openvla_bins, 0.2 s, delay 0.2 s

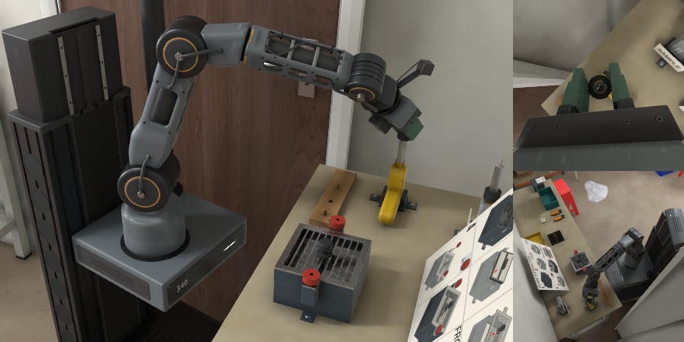R 313 -92 1227, 59 43 68, 52 44 -73, 29. Base. Camera 740, 2 -86 -52

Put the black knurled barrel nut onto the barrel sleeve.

128 141 136 128 128 128 1 128 128 128
